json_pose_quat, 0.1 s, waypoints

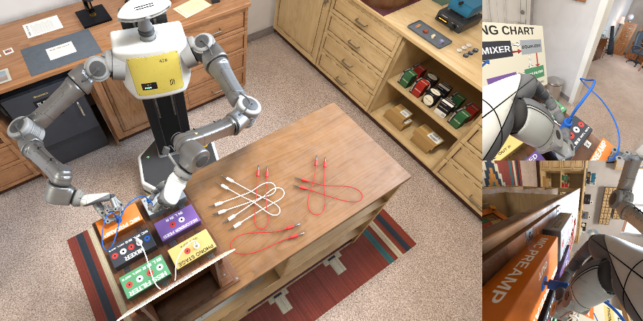R 678 -271 78, 75 37 -56, -40 91 6, 0, tips 18 40 121, 19 63 123, 7 49 68, -11 46 60. L 734 -119 244, -20 -69 -70, -96 28 0, 0, tips 18 -40 122, 19 -64 124, 7 -49 68, -11 -47 60. Base. Camera 1316 14 1288, -53 17 -83, 28 96 2
{"right": {"position": [0.678, -0.271, 0.078], "rotation": [0.455, -0.167, 0.866, 0.123], "gripper": 0.000, "thumb": [0.018, 0.040, 0.121], "index": [0.019, 0.063, 0.123], "middle": [0.007, 0.049, 0.068], "ring": [-0.011, 0.046, 0.060]}, "left": {"position": [0.734, -0.119, 0.244], "rotation": [0.313, 0.552, -0.737, 0.233], "gripper": 0.000, "thumb": [0.018, -0.040, 0.122], "index": [0.019, -0.064, 0.124], "middle": [0.007, -0.049, 0.068], "ring": [-0.011, -0.047, 0.060]}, "base": [0.000, 0.000, 0.000]}

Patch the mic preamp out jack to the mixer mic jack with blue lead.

{"right": {"position": [0.678, -0.271, 0.058], "rotation": [0.452, -0.167, 0.868, 0.123], "thumb": [0.021, 0.072, 0.103], "index": [0.026, 0.031, 0.100], "middle": [0.007, 0.049, 0.067], "ring": [-0.011, 0.045, 0.061]}, "left": {"position": [0.735, -0.120, 0.243], "rotation": [0.315, 0.548, -0.739, 0.231], "gripper": 0.001, "thumb": [0.017, -0.046, 0.119], "index": [0.020, -0.057, 0.121]}, "base": [0.000, -0.001, -0.001]}
